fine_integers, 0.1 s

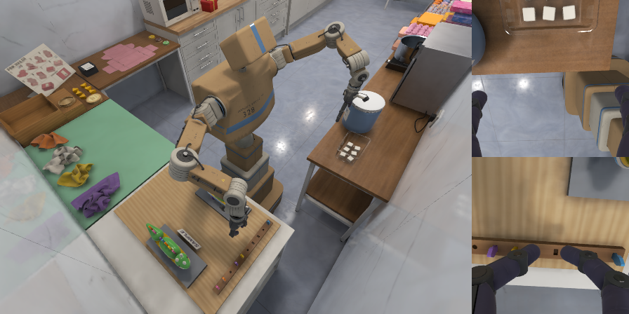R 374 -482 945, -1 1 -100, -3 100 1, 20, tips 0 -19 146, 0 18 146. L 431 358 1042, 0 0 -100, 0 -100 0, 126, tips 0 75 146, 0 -74 147. Base. Camera 642 -726 1915, -44 44 -79, 76 64 -7
37388,-48172,94535,536,-31311,-212,2001,0,-1858,14563,0,1804,14643,43082,35789,104214,-31416,3,14,12610,0,7456,14601,0,-7407,14654,0,0,0

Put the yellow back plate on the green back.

40718,-51647,91155,120,-31432,-68,2018,0,-1808,14561,0,1757,14635,43089,35772,104206,-31417,5,12,12610,0,7458,14600,0,-7410,14652,-3,-1,-2
